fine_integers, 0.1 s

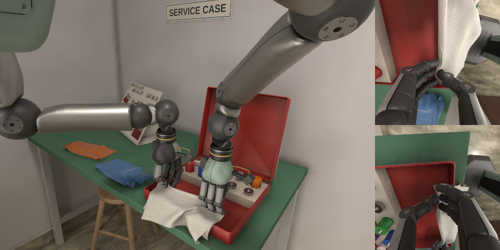R 472 -114 70, -2 -1 -100, -99 -15 2, 0, tips 0 -7 142, 23 5 145, 0 11 146, -23 8 146. L 444 66 70, 2 1 -100, -99 -13 -2, 0, tips 0 7 143, 23 -6 145, 0 -10 146, -23 -5 145. Base. Camera 22 -434 481, 68 66 -31, 71 -71 2
47219,-11440,7006,23669,-20416,-142,0,0,-663,14237,2303,548,14532,0,1062,14635,-2303,755,14550,44428,6622,7048,-23511,20574,-86,2,0,725,14333,2303,-593,14544,0,-1047,14650,-2303,-505,14520,0,0,0

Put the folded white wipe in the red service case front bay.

47599,-11372,6806,23678,-20433,-136,0,0,-395,14107,2303,536,14535,0,650,14498,-2303,686,14542,44812,6792,6848,-23507,20555,-94,0,0,244,14123,2303,-530,14542,0,-452,14449,-2303,-558,14519,8,26,1
